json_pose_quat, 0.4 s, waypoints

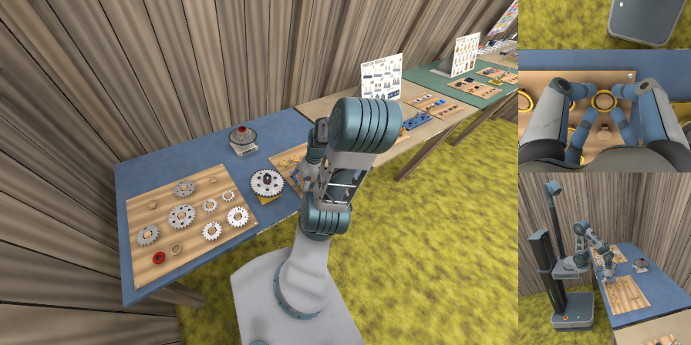R 414 -202 20, 0 0 -100, 54 84 0, 39, tips 0 -30 157, 28 0 157, 0 28 157, -29 0 157. Base. Camera 14 140 673, 62 -19 -76, -30 -95 0
{"arm": {"position": [0.414, -0.202, 0.020], "rotation": [0.002, -0.281, -0.960, -0.001], "gripper": 0.039, "thumb": [0.000, -0.030, 0.157], "index": [0.028, 0.000, 0.157], "middle": [0.000, 0.028, 0.157], "ring": [-0.029, 0.000, 0.157]}, "base": [0.000, 0.000, 0.000]}

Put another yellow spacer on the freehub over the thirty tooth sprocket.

{"arm": {"position": [0.416, -0.194, 0.077], "rotation": [0.000, -0.286, -0.958, 0.002], "gripper": 0.024, "thumb": [0.000, -0.027, 0.156], "index": [0.023, 0.000, 0.155], "middle": [0.000, 0.023, 0.155], "ring": [-0.024, 0.000, 0.155]}}
